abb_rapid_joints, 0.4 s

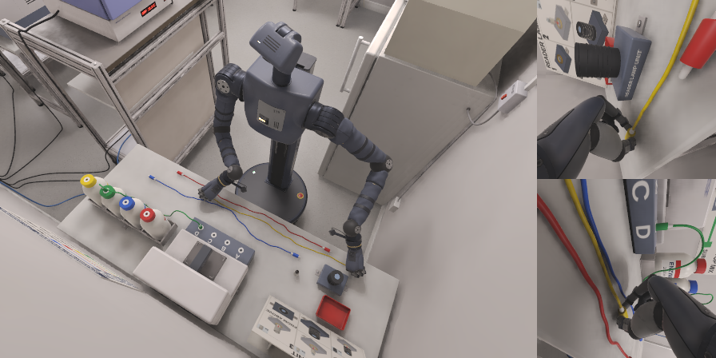R joints 4 13 -44 109 -43 -95 20, 429 -184 813, 3 -69 -72, 100 4 0, 4, tips 15 33 124, 16 60 125, 7 44 74, -10 40 66, -21 39 59. L joints -26 56 8 98 2 -46 19, 403 624 814, -2 67 -74, -100 -4 0, 2, tips 15 -33 124, 17 -57 125, 6 -43 72, -10 -40 63, -21 -40 57. Torso joints 735. Base. Camera 829 333 2060, -45 -20 -87, -48 88 5
T_ROB_R: MoveAbsJ [4.0,12.7,-43.9,109.5,-43.0,-95.4,19.9], vmax, fine, tool0;
T_ROB_R: g_MoveTo 3.7;
T_ROB_R: Set_thumb [15.1,33.4,124.2];
T_ROB_R: Set_index [15.7,60.4,125.5];
T_ROB_R: Set_middle [6.5,43.9,73.9];
T_ROB_R: Set_ring [-10.2,40.0,66.0];
T_ROB_R: Set_little [-21.3,39.5,59.0];
T_ROB_L: MoveAbsJ [-26.2,55.5,7.8,98.4,1.6,-46.3,18.8], vmax, fine, tool0;
T_ROB_L: g_MoveTo 2.3;
T_ROB_L: Set_thumb [14.9,-33.1,123.7];
T_ROB_L: Set_index [17.0,-57.4,125.4];
T_ROB_L: Set_middle [6.5,-43.4,71.7];
T_ROB_L: Set_ring [-9.9,-40.1,63.1];
T_ROB_L: Set_little [-20.9,-39.6,56.9];
Set_torso [734.9];
Set_base [0.0,0.0,0.0];

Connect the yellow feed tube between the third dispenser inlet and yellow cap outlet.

T_ROB_R: MoveAbsJ [4.5,11.1,-41.1,116.0,-41.1,-98.7,18.3], vmax, fine, tool0;
T_ROB_R: g_MoveTo 0.0;
T_ROB_R: Set_thumb [16.3,45.1,120.7];
T_ROB_R: Set_index [17.4,49.8,121.5];
T_ROB_R: Set_middle [6.5,44.0,68.7];
T_ROB_R: Set_ring [-10.2,40.0,61.7];
T_ROB_R: Set_little [-20.3,39.5,55.6];
T_ROB_L: MoveAbsJ [-32.4,60.1,15.7,106.2,12.2,-50.5,20.3], vmax, fine, tool0;
T_ROB_L: g_MoveTo 0.0;
T_ROB_L: Set_thumb [16.9,-45.3,120.2];
T_ROB_L: Set_index [18.4,-44.3,120.8];
T_ROB_L: Set_middle [6.5,-43.5,66.9];
T_ROB_L: Set_ring [-9.9,-40.1,59.7];
T_ROB_L: Set_little [-21.0,-39.7,54.4];
